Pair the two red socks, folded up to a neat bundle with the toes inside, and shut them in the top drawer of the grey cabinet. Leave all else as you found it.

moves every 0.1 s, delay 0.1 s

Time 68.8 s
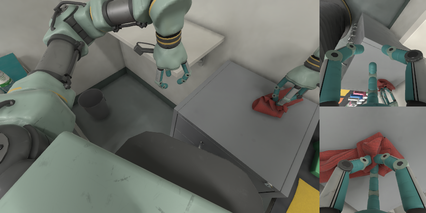C556 R620615332487597481402490519004t500491647i511504646m495507647e621555273 L509588334511599511472493596040t500528647i524486647m476486646e440552347

R498493498509500494500t500480500i515511501m480509500
R498491497511500493500t500480501i517512502m479510501
R496490495511500492500t500492500i509506501m490505501
R494490492512500491500t500499500i502501500m497501500
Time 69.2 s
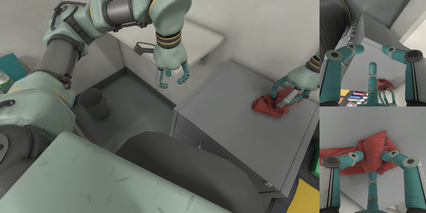C556 R620614332493599491402495518043t500469646i525515646m475514646e625555268 L509588334511599511472493596040t500528647i524486647m476486646e440552347

R490489488514500489500t500503500i499499500
R488491485516500488500m501500500
R485501482518500487500t500501500
R486513482518500487500
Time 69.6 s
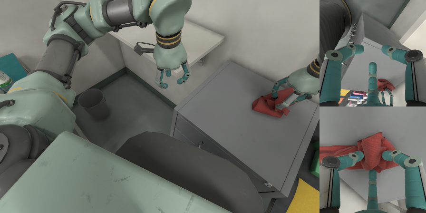C556 R618611330503600503402502518043t500471646i526515646m474515646e631556259 L509588334511599511472493596040t500528647i524486647m476486646e440552347

R497516493514500490500
R512512508509500494500
R525505522505500497500
R533500529t500502499i497499499m503498499
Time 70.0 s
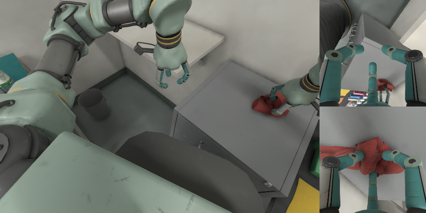C556 R618615329515597519402511519043t500471646i526515646m474515646e634561252 L509588335511599511472493596040t500528647i524486647m476486646e440552347

R535498531t500506498i493496498m507496498
R536495531t500507498i491495497m508495497
R533488529
R526479523t500502500i498499500m502499500
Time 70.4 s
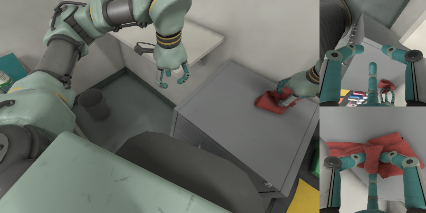C556 R628615338515597520403511519029t500477645i519511644m481511644e632561256 L509588334511599511472493596040t500528647i524486647m476486646e440552347

R509467508501498499500t500500501i501501501m499500501
R489460492501496499500t500499501i502501502m498501502
R470465475501493499500t500499501i502501501
R456477464500490498500i502501501
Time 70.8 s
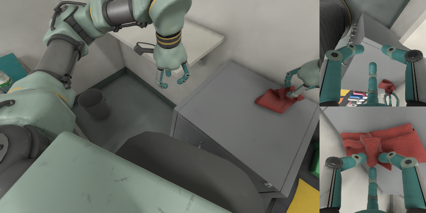C556 R631606341515597521402511517029t500477645i519511645m480511645e631556259 L509588334511599511472493596040t500528647i524486647m476486646e440552347

R448490457500487498500t500494501i506503501m495503501
R446497456500486499500m495503501
R452500461500488499500
R461501468500490500500i502501501
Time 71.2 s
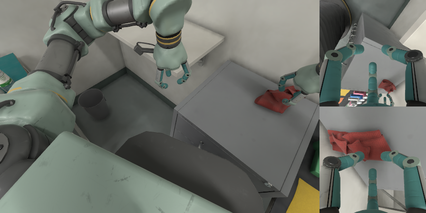C556 R618603331515596524401513507038t500473646i523513646m477513646e635554252 L509588334511599511472493596040t500528647i524486647m476486646e440552347

R474500479
R486500488499496500500
hold
hold
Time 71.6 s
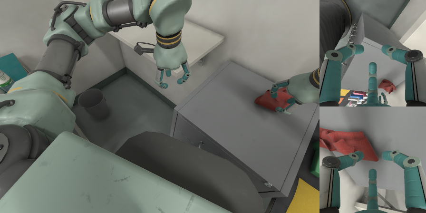C556 R609603323513596525401514498042t500471646i525514647m475514646e636554248 L509588335511599511472493596040t500528647i524486647m476486646e440552347

R498499499500500500500
R499498499
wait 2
R502507505500501500500t500503500i497499500m502499500
R506517511500502500500t500505499i493496498m506497498
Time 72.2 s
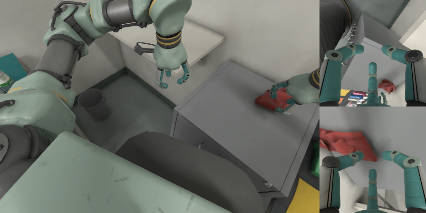C556 R608603323513596524401514498042t500471646i525514647m475514646e636554248 L509588335511599511472493596040t500528647i524486647m476486646e440552347

R509527517500503500500t500502500i498499500m502499500
R512533520500504500500t500505498i493496497m507496498
R511533519t500499501i502501501m499501501
R509531515500503500500i502501501
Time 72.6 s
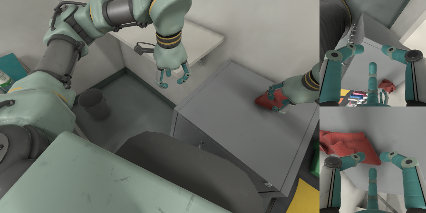C556 R611610327513596524401514500032t500475646i520512646m479512646e635558250 L509588335511599511472493596040t500528647i524486647m476486646e440552347

R506526510
R503520504
R500513501
hold
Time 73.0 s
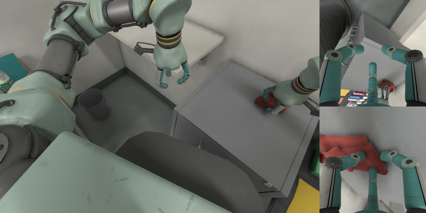C556 R613619331514596523401514503035t500474647i522513647m478513646e633563253 L509588334511599511472493596040t500528647i524486647m476486646e440552347

hold
hold
hold
hold
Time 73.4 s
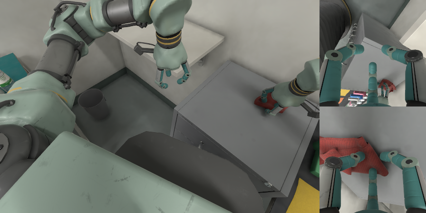C556 R613621331514596523401514503035t500474647i522512646m478513646e634564253 L509588335511599511472493596040t500528647i524486647m476486646e440552347

Ri501501500m499500500
hold
Ri502501501m499500501
hold
Rt500500499i502502501
hold
Ri502502501
hold
Rt500501501i500501501m503499500
R500500500t500503501i497499501m505497500
R501500501t500504501i496498501m505497500
Rt500505500i496498500m506497499
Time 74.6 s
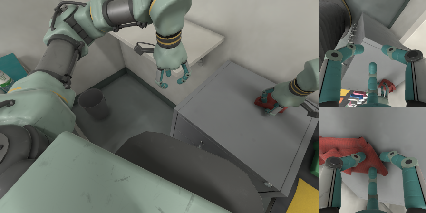C556 R613621331514596523401514503031t500476647i520512647m480511647e633564253 L509588335511599511472493596040t500528647i524486647m476486646e440552347

R500500500t500506500i495497500m506497500
Rt500506500i495497500m505497500
Rt500506500m505497500
Rt500507499i495497500m506496499
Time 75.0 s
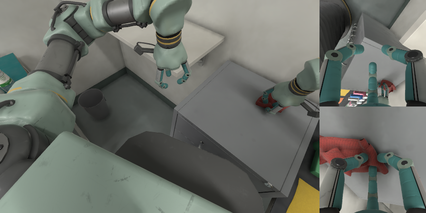C556 R614621332514596524401514503020t500481647i516509647m484509648e633564253 L509588335511599511472493596040t500528647i524486647m476486646e440552347

Rt500507499i495497500m507496499
Rt500507499i494497499m507496498
Rt500507499i493496499m503499498
Rt500502499i493496499
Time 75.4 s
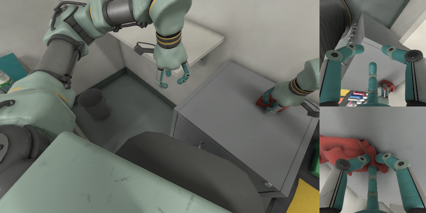C556 R614620332514596524401514503013t500486648i513508648m487507648e633564253 L509588335511599511472493596040t500528647i524486647m476486646e440552347

Rt500501499i493496499
Ri492495498m502499499
Ri492495498
Rt500505498i493495496m505498498
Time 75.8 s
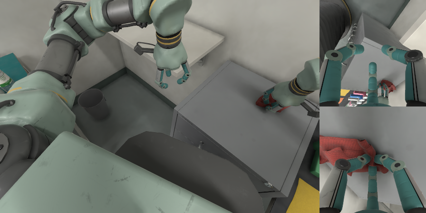C556 R614620332514596524401514503010t500486648i509506649m487507647e633564253 L509588335511599511472493596040t500528647i524486647m476486646e440552347

Rt500517491i479487484m520489488
Rt500527483i467481470m532483475
R499500498t500531478i463478462m535481468
R493495494t500530479i463478463m534482469
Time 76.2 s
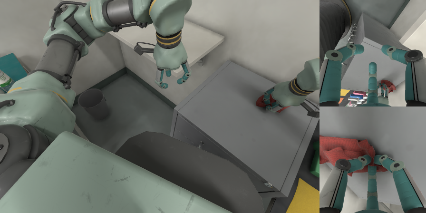C556 R614621332514596524401514503005t500489646i507505648m489505646e633564253 L509588335511599511472493596040t500528647i524486647m476486646e440552347

R485490487t500529480m534482470
R473486478
R464485470499502501500
R456488464497503502500
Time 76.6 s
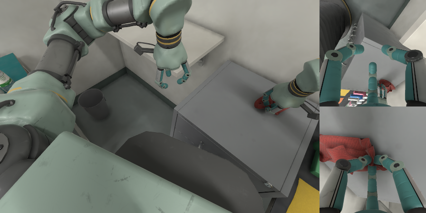C556 R609618328514596524401514503005t500489646i507504648m490504646e634563252 L509588334511599511472493596040t500528647i524486647m476486646e440552347

R452491460496504503500
R451495459496504504500
R450496459496504504500
R450497459495504504500
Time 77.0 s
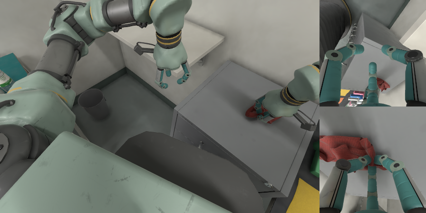C556 R595616316512597520401511506004t500489646i507504648m490504646e634562252 L509588335511599511472493596040t500528647i524486647m476486646e440552347

R450497459495504504500
R450498459495504504500
R450498460495504504500
R454498463495504503500
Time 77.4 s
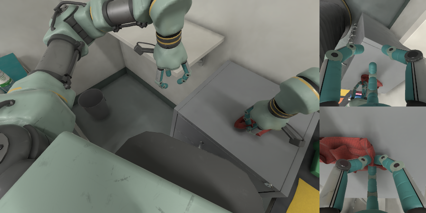C556 R582616305509598516401508509004t500489646i507504648m490504646e632564255 L509588335511599511472493596040t500528647i524486647m476486646e440552347

R460498467496503503500
R472498476
hold
hold
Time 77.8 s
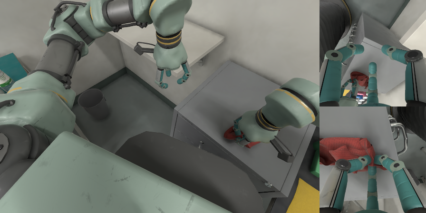C556 R568615294507599511401505513004t500489646i507504648m490504646e629566261 L510588335511599511472493596040t500528647i524486647m476486646e440552347

hold
hold
R499499499
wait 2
R507491503498504502500
R515482507495507505500
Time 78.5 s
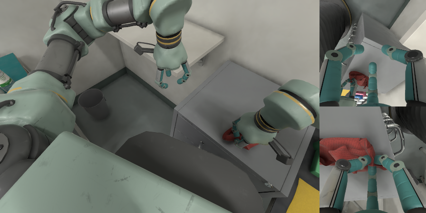C556 R567615293506599511401505513004t500489646i507504648m490504646e628566262 L510588335511599511472493596040t500528647i524486647m476486646e440552347

R527473512493511508500
R535469516490514511500
R539470518489516513500
R541474519489518514500
